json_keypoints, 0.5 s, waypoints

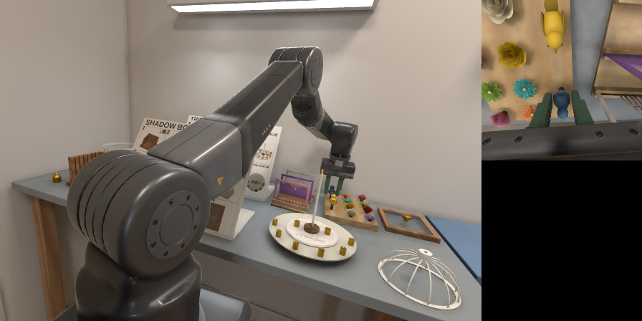R 757 -286 854, 17 0 -99, 2 100 0, 29. Base. Camera -157 -173 1162, 93 26 -25, 29 -95 9
{"arm": {"points": [737.0, -286.3, 972.4, 756.8, -310.7, 854.0, 757.8, -261.9, 854.2]}, "base": [0.0, 0.0, 0.000]}

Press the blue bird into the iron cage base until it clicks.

{"arm": {"points": [735.8, -285.2, 992.0, 756.4, -296.0, 873.9, 757.0, -275.7, 873.8]}, "base": [0.1, 0.0, 0.000]}
